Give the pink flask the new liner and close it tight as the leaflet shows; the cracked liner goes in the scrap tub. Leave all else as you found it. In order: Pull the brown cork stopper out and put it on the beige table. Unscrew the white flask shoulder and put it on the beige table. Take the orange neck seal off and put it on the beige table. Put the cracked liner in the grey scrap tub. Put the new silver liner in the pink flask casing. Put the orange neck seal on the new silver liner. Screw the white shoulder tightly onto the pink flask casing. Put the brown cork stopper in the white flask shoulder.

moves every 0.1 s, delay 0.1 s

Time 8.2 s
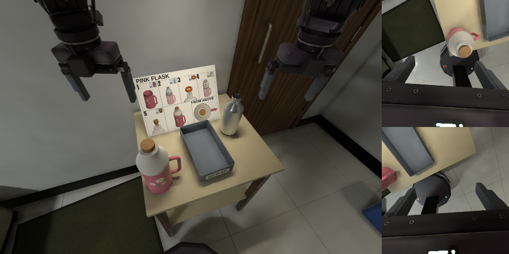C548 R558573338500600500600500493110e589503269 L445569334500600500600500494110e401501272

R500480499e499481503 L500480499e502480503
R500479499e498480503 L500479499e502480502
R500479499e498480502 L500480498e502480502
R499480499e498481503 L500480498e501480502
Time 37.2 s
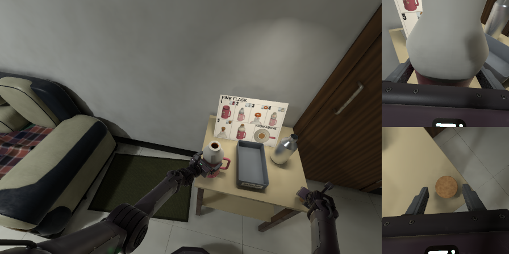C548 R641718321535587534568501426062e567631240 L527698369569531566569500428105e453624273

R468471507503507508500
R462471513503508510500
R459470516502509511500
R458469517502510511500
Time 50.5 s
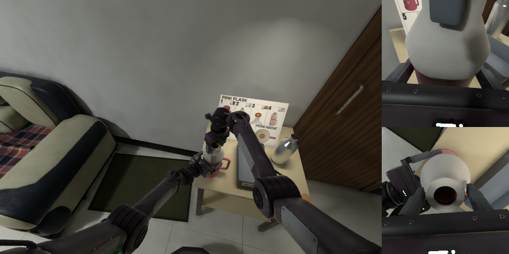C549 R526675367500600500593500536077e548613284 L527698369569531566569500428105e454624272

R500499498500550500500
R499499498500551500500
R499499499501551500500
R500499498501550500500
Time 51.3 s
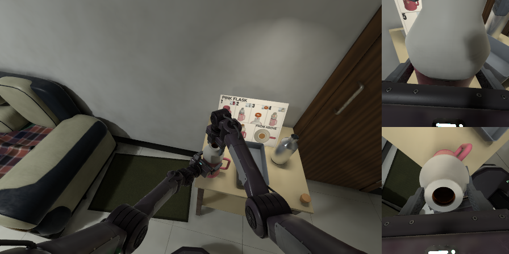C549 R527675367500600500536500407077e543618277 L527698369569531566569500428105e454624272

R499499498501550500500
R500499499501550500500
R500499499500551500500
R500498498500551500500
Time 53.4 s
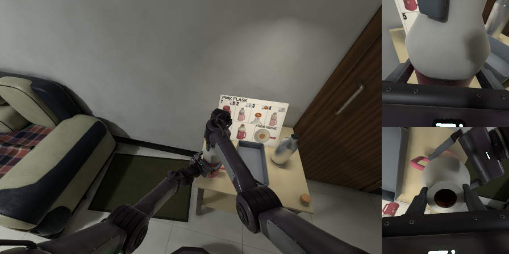C549 R526675367500600500403500478062e538614280 L527698369569531566569500428105e454624272

hold
R500499498501491499500
R500499498501481499500
R500499499501472500500
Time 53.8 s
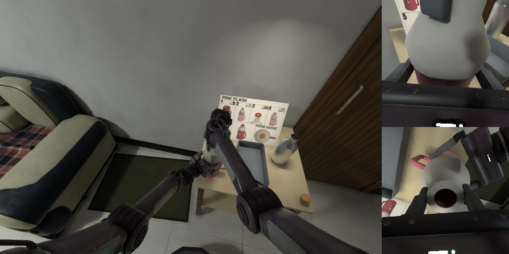C549 R526675367500600500407500464062e539615280 L527698369569531566569500428105e454624272

R500499499500464500500
R500499498500457500500
R500499498501452500500
R500499498501450500500
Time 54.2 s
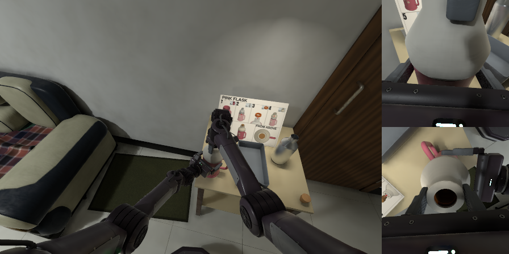C549 R527675367500600500447500415062e541617278 L527698369569531566569500428105e454624272

R499499498500449499500
R499499498500449499500
R500499498500450500500
R500499498500450500500
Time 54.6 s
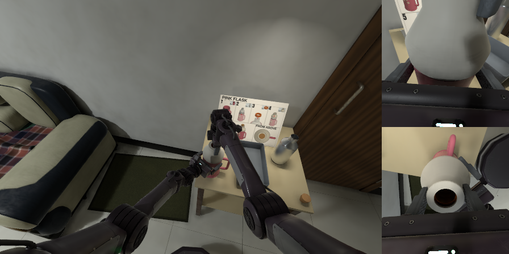C549 R527675367500600500513500401062e543617277 L527698369569531566569500428105e454624272

R499499498500449500500
R499499498500449500500
R499499497500450500500
R500499497500449499500e506491512
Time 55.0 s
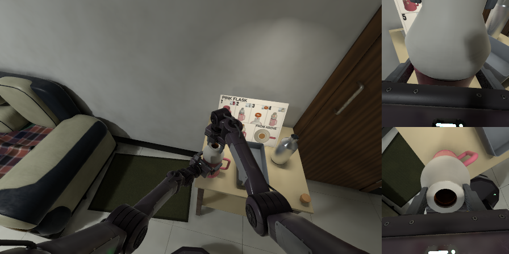C549 R527674368500600500585500447062e545617279 L527698369569531566569501427105e454624272

R500499498500449499500
R500499498500450500500
R500499498500449499500
R500499497500449499500
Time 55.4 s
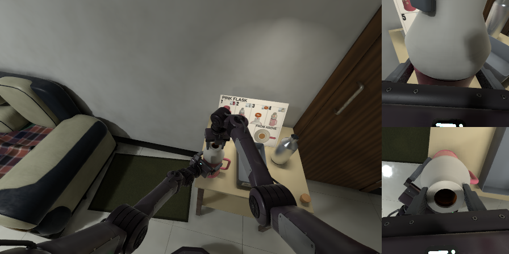C549 R526674368500600500597500524062e547613284 L527698369569531565569501427105e454624272

R500499497500450499500
R500499497500449499500
R501499498500449500500
R501499498500450500500
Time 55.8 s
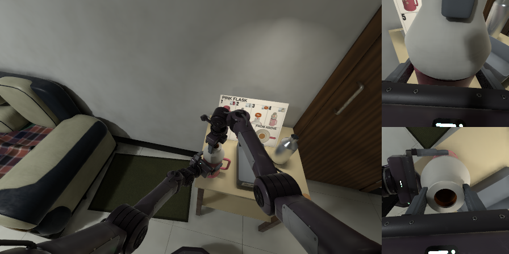C549 R526674368500600500551500586062e551608289 L527698369569531565569501427105e454624272

R501499498500450499500
R501499497500449499500
R501499498500449499500
R501499498500450499500
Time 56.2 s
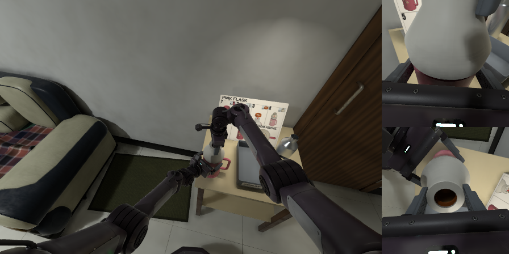C549 R526674367500600500475500597062e553601294 L527698369569531565569500427105e454624272

R501499498500450500500
R502499498500449500500
R501499498501449500500
R501499498501450499500
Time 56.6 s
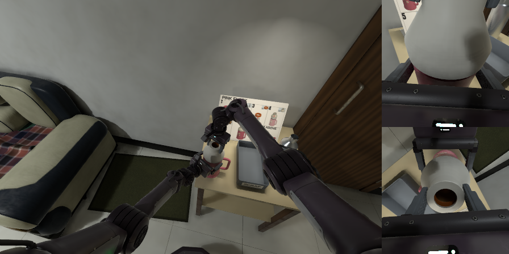C549 R526674367500600500414500551062e555597297 L527698369569531565569500427105e454624272

R500499499501450499500
R501499499500449500500
R501499499500450500500
R500499498501457500500
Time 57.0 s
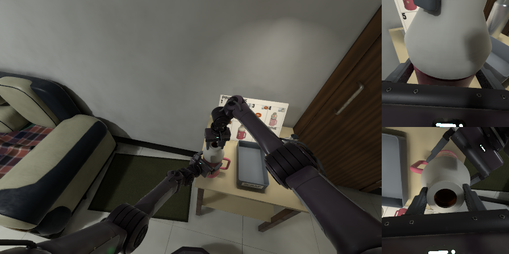C549 R526674367500600500403500476062e556593299 L527698369569531565569500428105e454624272

R500499498501465500515
R499499498500474500500
R499499498500483500500
R499499498501492500500
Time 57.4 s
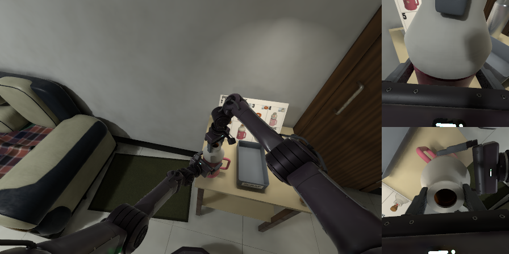C549 R526674367500600500421500439066e556591300 L527698369569531566569500428105e454624272

hold
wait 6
R499498497
hold
hold
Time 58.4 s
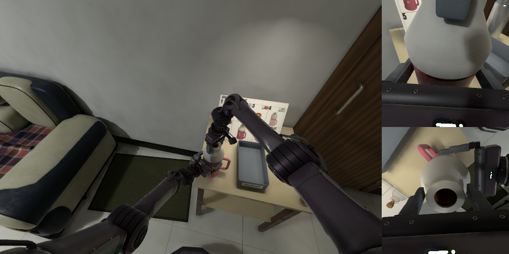C549 R526674367500600500422500437077e556591300 L527698369569531566569500428105e454624272

R500499497
R500499497500501500500
R500499497500508500500
R499498497500518500500
R499498497500528500500
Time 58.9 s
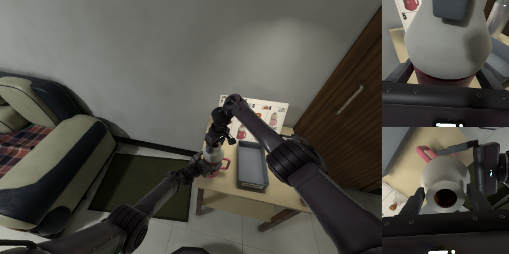C549 R526674367500600500414500449077e556592299 L527698369569531566569500428105e454624272

R499498498500536500500e495503499
R500499497500543500500
R500499496500548500500
R500498498500550500500
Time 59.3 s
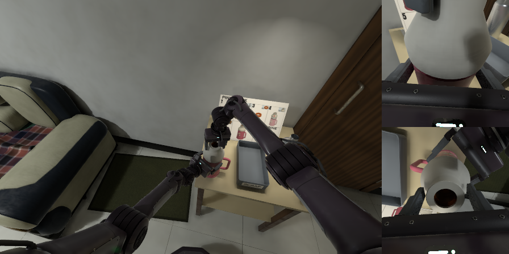C549 R526674367500600500401500510077e556594298 L527698369569531566569500428105e454624271

R499499498500551500500
R499499497500552500500
R499498498501551500500e496509495
R500499498500551500500
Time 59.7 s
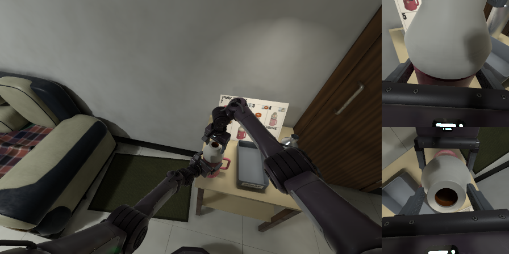C549 R526674367500600500437500578077e555598296 L527698369569531566569500428105e454624271

R500499497500551500500
R499498497500551500500
R499499497500551500500
R499498498500551500500
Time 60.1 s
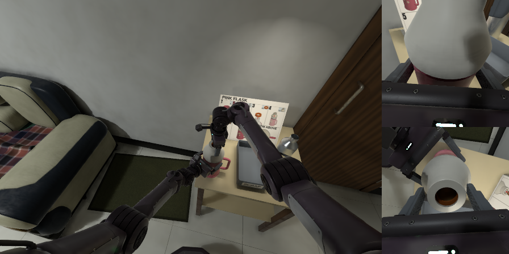C549 R526674367500600500511500599077e553603293 L527698369569531566569500428105e454624271

R499498498500551500500e492513490
R500499498500550500500
R500499497500550500500
R500498498501551500500
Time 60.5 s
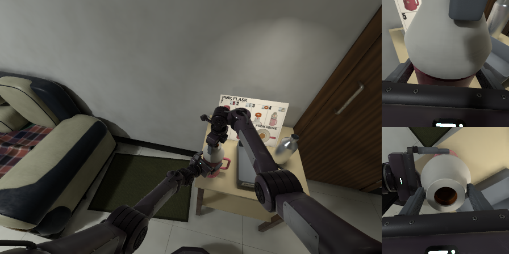C549 R526674367500600500572500569077e550608289 L527698369569531566569500428105e454624271

R499499498501551500500
R499499498500550500500
R499499498500550500500
R499499498500550500500
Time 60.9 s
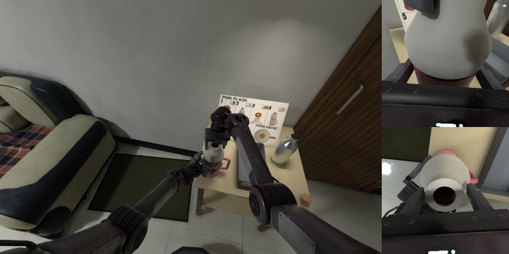C549 R526674367500600500599500488077e546615282 L527698369569531566569500428105e454624272

R500498498500551500500
R500498498501551500500
R499499499501550499500
R499499498500550500500
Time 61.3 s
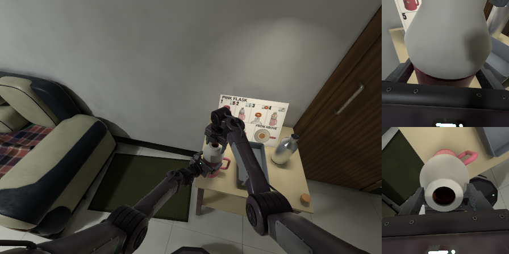C549 R526673367500600500561500421077e544617278 L527698369569531566569500428105e454624272

R500499498500550500500
R500499498500551500500
R500499499500551500500
R500499499501550500500
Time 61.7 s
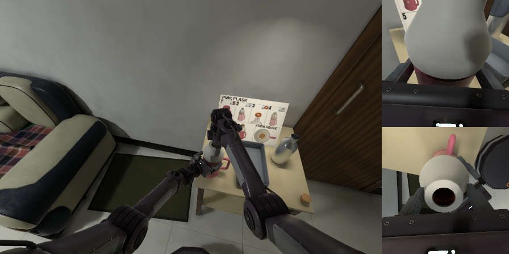C549 R526673367499600500487500401077e542618277 L527698369569531566569500428105e454624272

R500499498501550499500
R500499498500551500500
R500498499500550500500
R500498499500543500500e496493506
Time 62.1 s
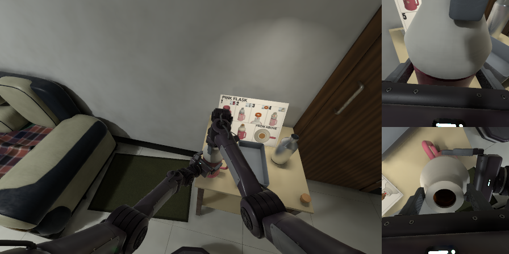C549 R526674367500600500427500432077e541617278 L527698369569531566569500428105e454624272

R500498498500535500475
R501500498500525500500
R500499498500516499500
R499498498500508499500
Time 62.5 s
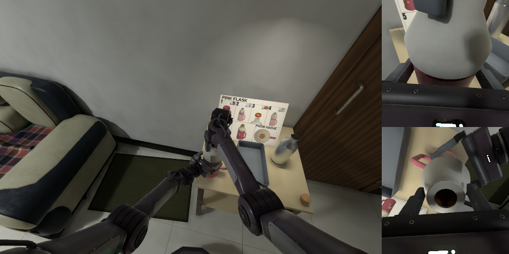C549 R526674367500600500403500476076e539615279 L527698369569531566569500428105e454624272

hold
hold
hold
R500499498
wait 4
R501499499
hold
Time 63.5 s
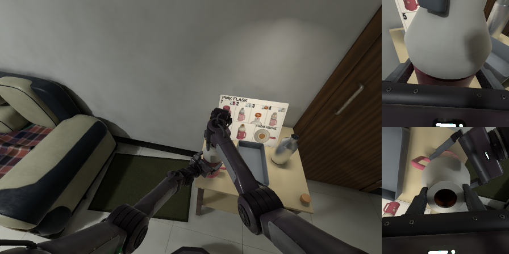C549 R526674367500600500403500478062e539615280 L527698369569531566569500428105e454624272

hold
R500500499501492500500
R500499499500482500500
R500499499500472500500
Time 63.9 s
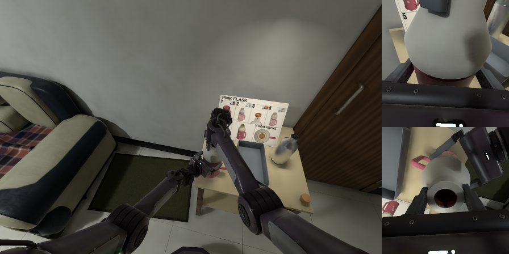C549 R526674367500600500405500469062e539615280 L527698369569531566569500428105e454624272

R500499498500463500500
R500499498501455500500
R500499498500450500500
R500499499500448500500
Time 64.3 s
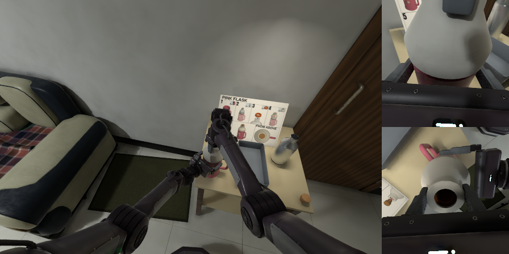C549 R527674367500600500440500420062e542617278 L527698369569531566569500428105e454624272

R499499498500447500500
R499499498500447500500
R499499498500447500500
R499499498500447500500
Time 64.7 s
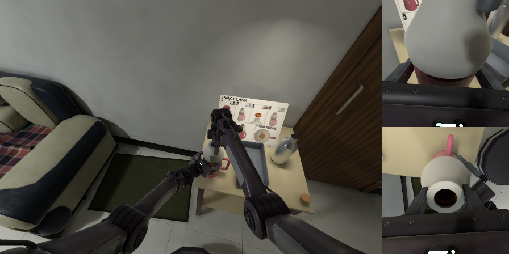C549 R527674368500600500518500402062e543618278 L527698369569531566569500428105e454624272

R499500497500447499500
R499500497500447499500
R500500498499447499500e506491513
R500500498499447499500
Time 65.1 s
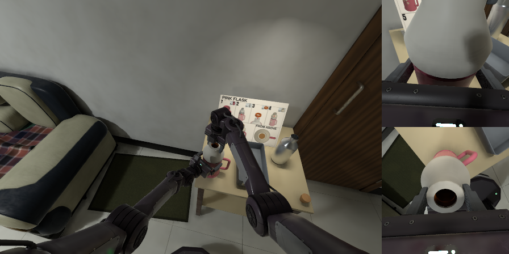C549 R526673368500600501584500446062e545616280 L527698369569530566569501427105e454624272

R501500497500446499500
R500500497500446499500
R500500497500447499500
R501500497500447499500e510482518
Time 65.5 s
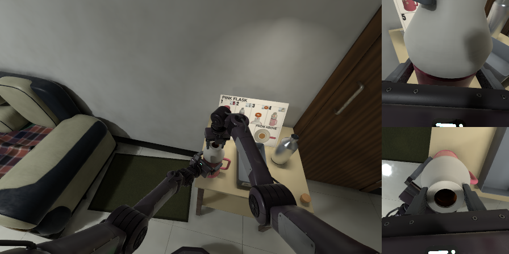C549 R526673368500600500597500526062e547612285 L527698369569531565569501427105e454624272

R501500497500447499500
R501500498500447499500
R501500498500447499500
R502500497500447499500
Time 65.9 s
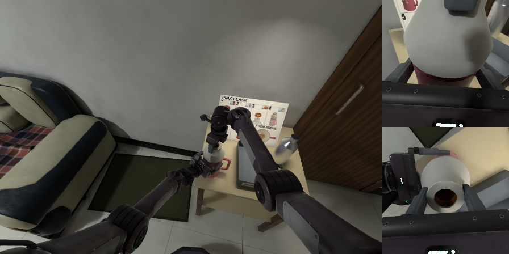C549 R526673368500600500546500589062e551604292 L527698369569531565569501427105e454624272

R502500497501447499500
R502500498501447499500
R502500498501447499500
R501500499501447499500
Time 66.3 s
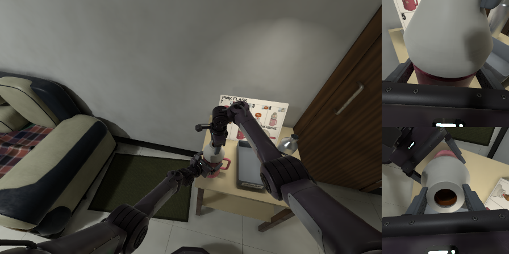C549 R526673367500600500476500597062e554600295 L527698369569531565569501427105e454624272

R501500499501449500500
R502500499501457500500
R501500499501466500500
R501499499501474500500
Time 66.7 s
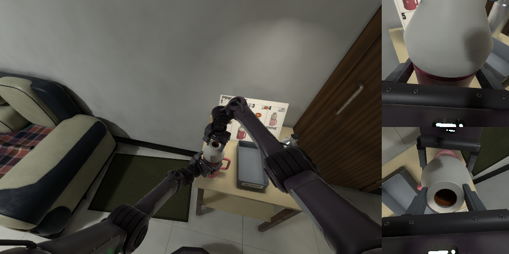C549 R526673367500600500412500548062e555595298 L527698369569531565569500427105e454624272

R501498499501480500500
R501496499500485500500
R500494499500488500500
R500493498501491499500
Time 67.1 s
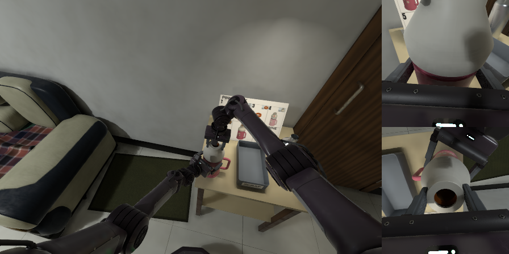C549 R526672367499600500402499521062e556594298 L527698369569531566569500428105e454624272

R499493497501494499500
R499495497500497500500
hold
hold
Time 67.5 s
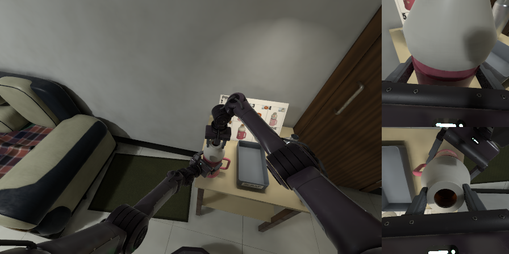C549 R527671367500600500401500513062e556594298 L527698369569531566569500428105e454624272

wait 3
R499498497
hold
hold
Re496500500
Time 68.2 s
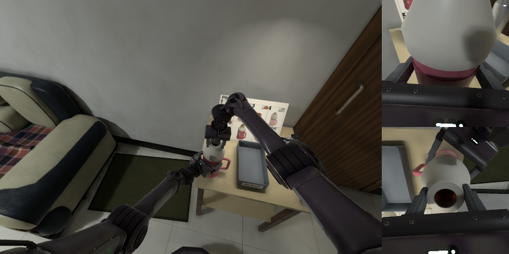C549 R526670367500600500401500513062e556593298 L527698369569531566569500428105e454624272

R499498498e495505498
Re494509496
Re493511494
Re493511493
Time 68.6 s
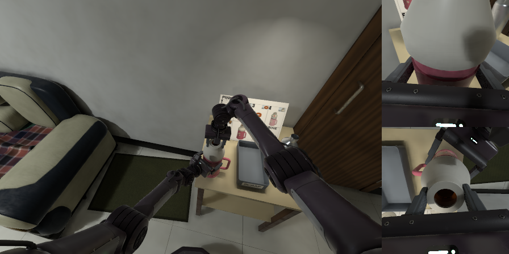C549 R526670367500600500401500513062e555596297 L527698369569531566569500428105e454624271

Re493512492
Re493513491
Re492513490
Re492513490
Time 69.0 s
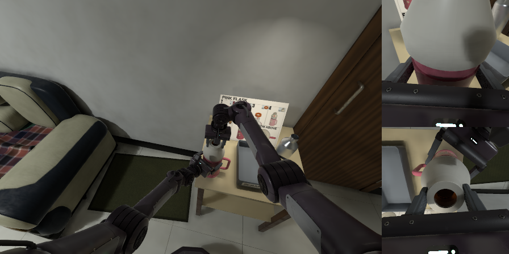C549 R526670367500600500401500513062e551604291 L527698369569531566569500428105e454624272

Re493512490
Re494511489
Re494510490
Re495509491
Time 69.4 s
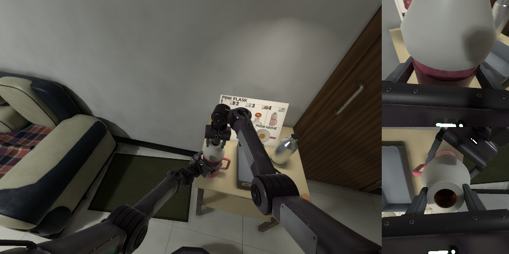C549 R526670367500600500401500513062e547611286 L527698369569531566569500428105e454624272

Re496508492
Re497506493
Re498505494
R500494498
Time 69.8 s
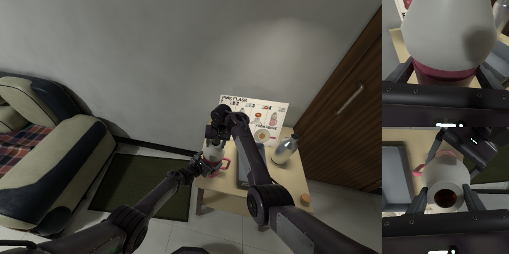C549 R526670367500600500401500513062e545615281 L527698369569531566569500428105e454624272

R500485498501501500500
R500477498500510500500
R499472499500523500500
R499470499500532500500
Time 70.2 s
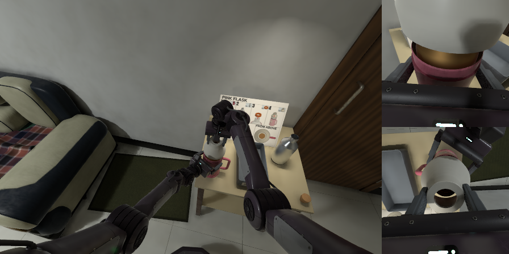C549 R526662367500600500405500530062e542615280 L527698369569531566569500428105e454624272

R499471498500535500500
R503474497501534500500
R509477495504531501500
R518483491509527503500
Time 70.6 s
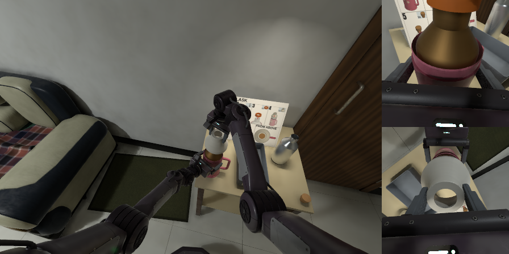C549 R528650366499600503432497573062e540617278 L527698369569531566569500428105e454624272

R529489488515522504500
R540493485515520503500e519523465
R547495482511519503500
R549497482506518502500
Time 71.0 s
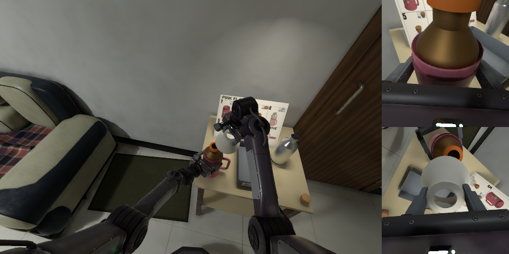C549 R542647362498597522457479588062e545625267 L527698369569531566569500428105e454624272

R550499482502518501500
R550499482501518501500
R550499481500517501500
R550500480500517501500
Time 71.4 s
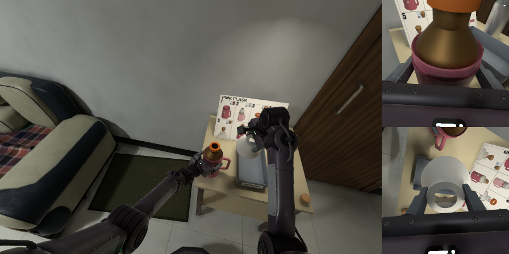C549 R567647353503596526486475596062e550629256 L527698369569531566569500428105e454624272

R550501480500517501500
R549504481499517501500
R548510482498517501500
R546518483498517501500
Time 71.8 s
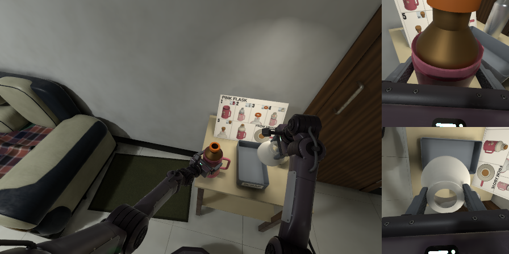C548 R587648346507597524509475596062e553630254 L527698369569531566569500428105e454624272

R542525484498516501500
R536532485497515502500
R530539487496513503500
R524544490496511503500
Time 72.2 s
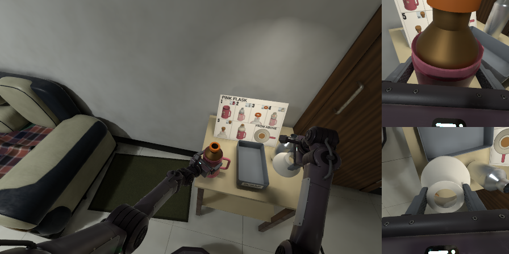C548 R606664338508598516535482592062e559630252 L527698369569531566569500428105e453624272

R518547493495509503500
R514549494495507503500
R511549494495507503500
R510549494495507503500
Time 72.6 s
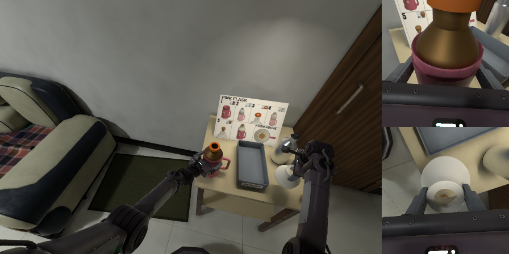C549 R614687336504600507547492588062e564629254 L527698369569531566569500428105e453624272

R510549495495506503500
R509548496496506502500
R506545497498504501500
R502536498499502501500
